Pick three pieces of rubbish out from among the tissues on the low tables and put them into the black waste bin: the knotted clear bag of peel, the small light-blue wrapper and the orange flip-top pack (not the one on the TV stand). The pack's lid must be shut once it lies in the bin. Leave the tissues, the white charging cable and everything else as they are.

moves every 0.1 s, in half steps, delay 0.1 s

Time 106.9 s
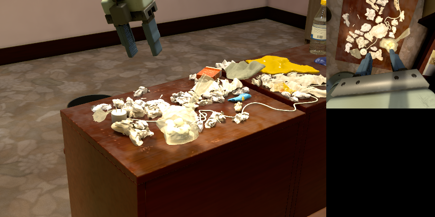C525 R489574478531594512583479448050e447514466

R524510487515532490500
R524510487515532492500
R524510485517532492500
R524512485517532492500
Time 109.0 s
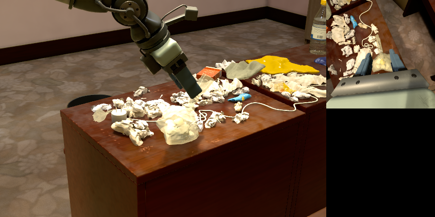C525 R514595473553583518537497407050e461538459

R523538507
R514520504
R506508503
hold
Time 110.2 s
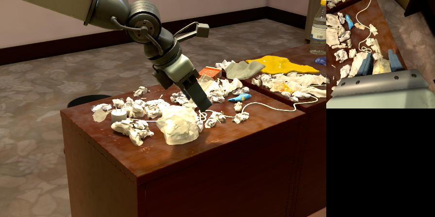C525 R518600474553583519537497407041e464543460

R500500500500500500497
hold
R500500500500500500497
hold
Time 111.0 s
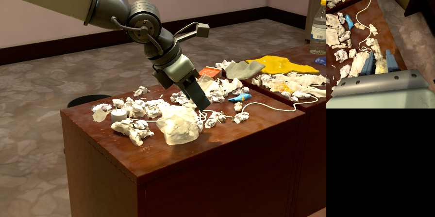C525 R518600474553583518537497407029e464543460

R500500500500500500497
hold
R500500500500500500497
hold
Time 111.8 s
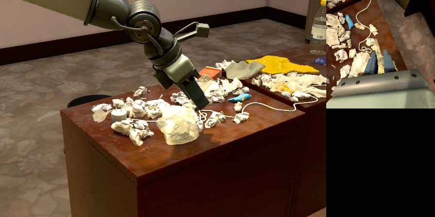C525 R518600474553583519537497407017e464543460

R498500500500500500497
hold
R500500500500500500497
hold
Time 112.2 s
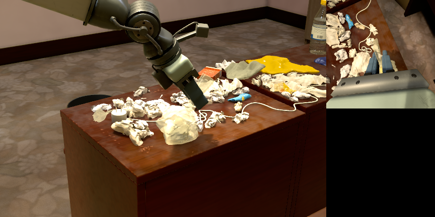C525 R517600474553583519537497407012e464543460

R500500500500500500497
hold
hold
R500500500500500500497
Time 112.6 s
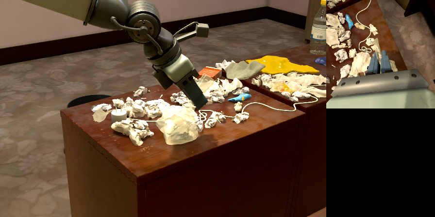C525 R517600474553583519537497407007e464543460

hold
hold
R500486500
R500468500
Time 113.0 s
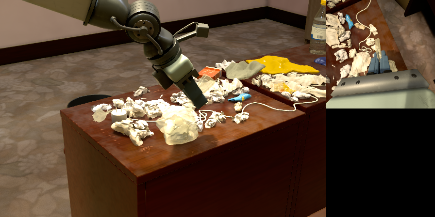C525 R517599474553583519537497407006e464542460

R500450500
R500438502
R497434506
R495434509
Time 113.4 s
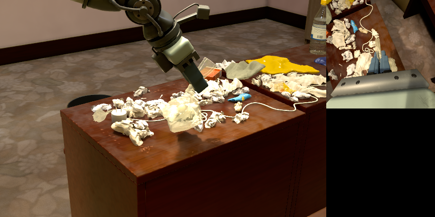C525 R517587475553583518537497407006e463531460

R494448511
R494462513
R497482510
hold
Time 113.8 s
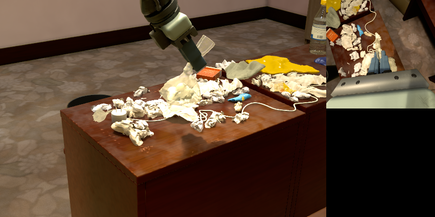C525 R516579477553583518537497407006e462524462

hold
hold
hold
hold
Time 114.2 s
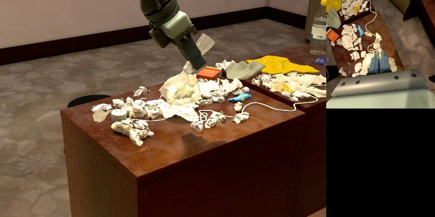C525 R516579477553583518537497407006e462524462

hold
hold
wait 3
R489498523502498502500
R477496549503496504500
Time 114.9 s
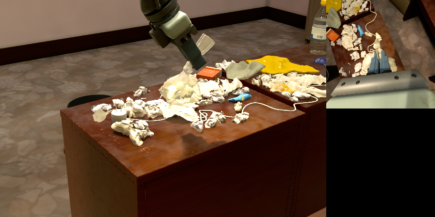C525 R515579478552583519538498407006e462524463

R465492578503494504500
R459492595505492505500
R452492607505490505500
R449494610505490505500
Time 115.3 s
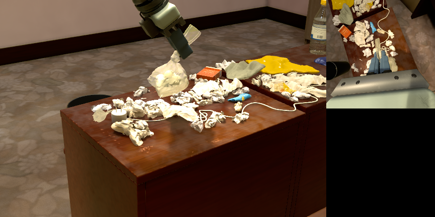C525 R507577497548584525543502410006e456522477

R452496607505490505500
R453498609507488507500
R451500609507488507500
R451504609507488505500
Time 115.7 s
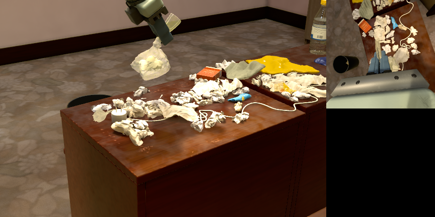C525 R497577520543585531549507413006e450521493

R452512607505488505500
R453516609505486505500
R454520607505486505500
R454526607506486503500
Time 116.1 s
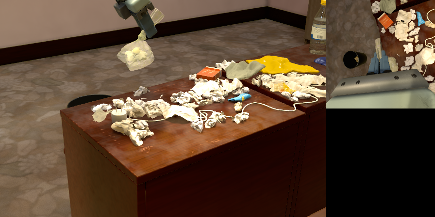C525 R485580545536585539558513419006e444524509

R454532605506488503500
R454538603504488503500
R454544603503488504500
R456548601503488504500
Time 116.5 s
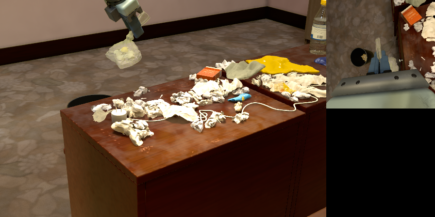C525 R477587564532584543563515424006e439531526

R459552595504488503500
R459556595504490503500
R462558592502490502500
R462564592502490502500
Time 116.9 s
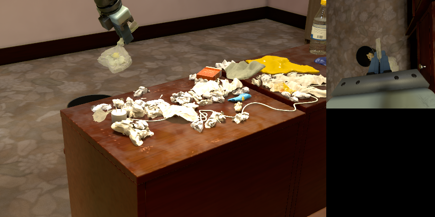C525 R468599585527584547569518429006e435542543

R464568586500490502500
R464572586499490504500
R465576584499492504496
R467576580500492502500
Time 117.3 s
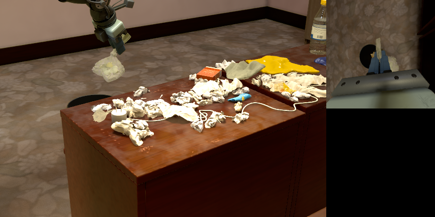C525 R461614603522585549573519434006e432555559

R468580576498492502500
R468586574496490501508
R471588569496490501497
R469592565496490501500
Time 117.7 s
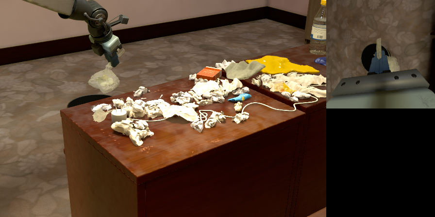C525 R454632618518586548577518439006e429571574

R472594561494490499497
R473600555492490499500
R476602547492490501500
R474606541490488501500
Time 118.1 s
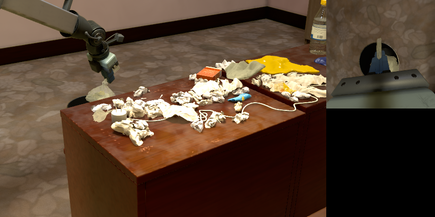C525 R449653630515588545581515443004e427589587

R478608531488488498500
R480610526488486496500
R482610516488486498508
R485606510486486498500
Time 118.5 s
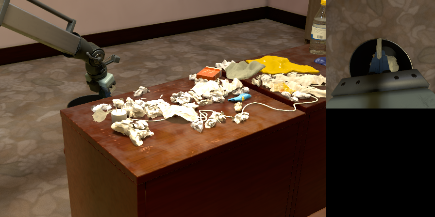C525 R444676635512592538586509451005e425609597

R487586504488488498508
R492560503492490499500
R496530499
hold
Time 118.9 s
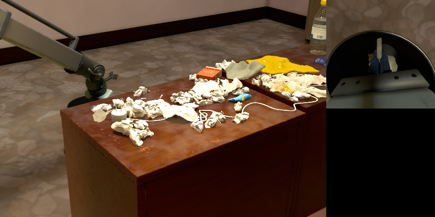C525 R442689636510594533590506456006e425621600

hold
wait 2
R500500502500500500534
hold
R500500500
